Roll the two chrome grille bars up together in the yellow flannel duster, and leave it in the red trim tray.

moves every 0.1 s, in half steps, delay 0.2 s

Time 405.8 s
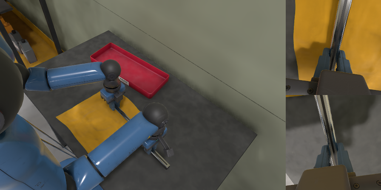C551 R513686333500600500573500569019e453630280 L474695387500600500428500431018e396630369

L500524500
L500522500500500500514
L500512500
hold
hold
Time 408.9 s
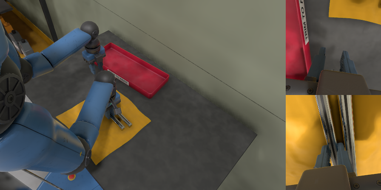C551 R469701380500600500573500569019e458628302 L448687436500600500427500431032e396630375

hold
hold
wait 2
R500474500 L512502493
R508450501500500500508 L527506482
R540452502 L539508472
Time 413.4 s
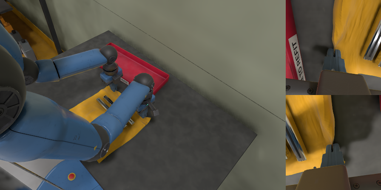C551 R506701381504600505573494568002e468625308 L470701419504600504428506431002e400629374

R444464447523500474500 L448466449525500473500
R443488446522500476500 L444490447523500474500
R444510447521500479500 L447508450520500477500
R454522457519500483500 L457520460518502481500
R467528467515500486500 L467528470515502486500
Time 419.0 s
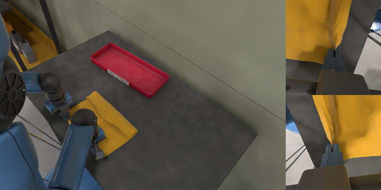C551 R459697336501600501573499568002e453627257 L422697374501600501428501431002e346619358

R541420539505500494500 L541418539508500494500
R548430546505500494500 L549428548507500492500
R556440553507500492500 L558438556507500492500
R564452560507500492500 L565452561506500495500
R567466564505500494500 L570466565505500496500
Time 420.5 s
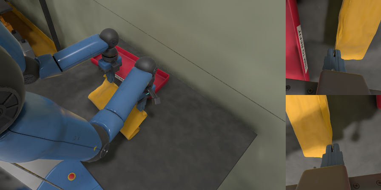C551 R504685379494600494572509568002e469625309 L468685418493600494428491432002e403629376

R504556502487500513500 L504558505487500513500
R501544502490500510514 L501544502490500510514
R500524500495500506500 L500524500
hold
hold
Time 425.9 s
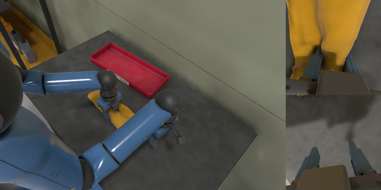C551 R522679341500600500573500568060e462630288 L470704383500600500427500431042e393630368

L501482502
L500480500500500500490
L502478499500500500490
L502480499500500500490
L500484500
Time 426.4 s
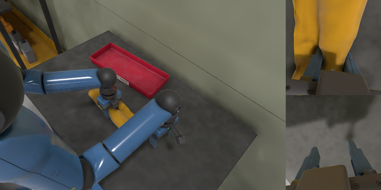C551 R522679341500600500573500568060e462630288 L470699383500600500427499431041e393630368

hold
hold
hold
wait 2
L501474502
L499452508502498499500
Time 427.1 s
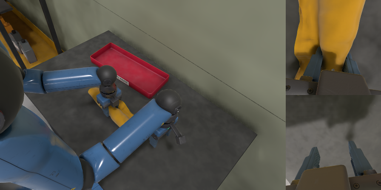C551 R522679341500600500573500568060e462630288 L470698383499600499427499431041e393630368

L496452534502496499500
L495464562500494500500
L494476588500492500500
L491486603502490499500
L491490606502490499500
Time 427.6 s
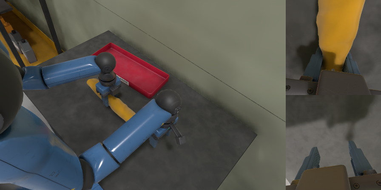C551 R522679340500600500573500568060e462630288 L470688393500600499430500429041e393630368

L492490605503490500500
L498492605503488500500
L505496602503488500500
L518502592503494498500
L531508582506498495500
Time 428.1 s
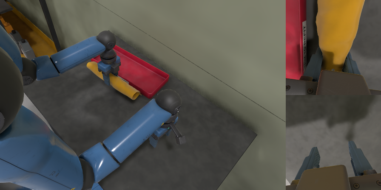C551 R522679341500600500573500568060e462630288 L468686422500600500438500422041e401629375

L542514574508500497500
L546518566508500497500
L546520560508500494500
L544522554508500494500
L538526549506500495500
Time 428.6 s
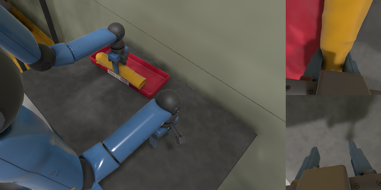C551 R522679341500600500573500568060e462630288 L478690443503600504439505421041e414624388

L532530541506500495500
L524530532
L518530524
L512528516
L509526508500500500512
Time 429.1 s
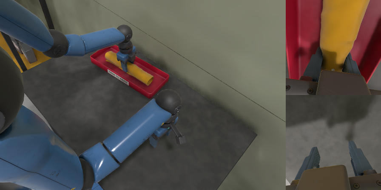C551 R522679341500600500573500568060e462630288 L487698455506599508439511421041e425617398

L505514504
L498508501502500499500
L497506500
hold
hold
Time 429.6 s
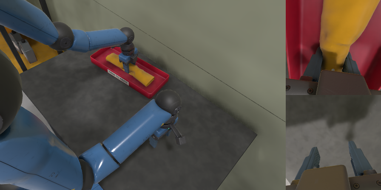C551 R522679340500600500573500568060e462630288 L489702456507599509440511421048e430612403

hold
hold
L498486497
L498462497
L497436500
L488422494500500500540
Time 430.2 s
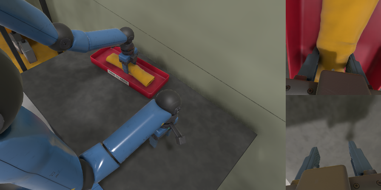C551 R522679341500600500573500568060e462630288 L488701456507599509440511421053e429613402

L468426484498500501540
L445438474495500504540
L427452468492500506540
L420464465492500506540
L423470466492500506530
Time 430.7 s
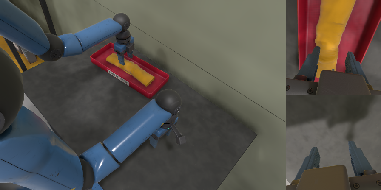C551 R522679341500600500573500568060e462630288 L480681453506600507439509421057e417622393

L428472469492500506500
L443478476494500505500
L461486482495500504500
L480492490
hold
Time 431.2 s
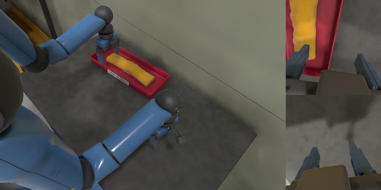C551 R522679341500600500573500568060e462630288 L463674445502600501439502421094e408626387

hold
hold
hold
hold
hold
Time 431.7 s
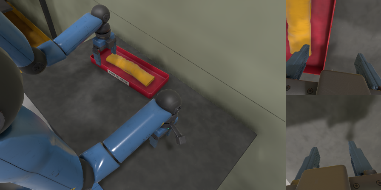C551 R522679341500600500573500568060e462630288 L460673444501600500439501421094e406627386

hold
hold
hold
hold
hold
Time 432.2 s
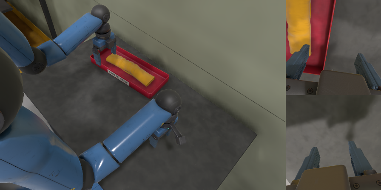C551 R522679341500600500573500568060e462630288 L460673444501600500439501421094e406627386

hold
hold
hold
hold
hold
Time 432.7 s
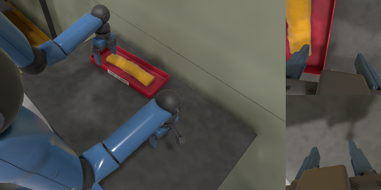C551 R522679341500600500573500568060e462630288 L460673444501600500439501421094e406627386

done
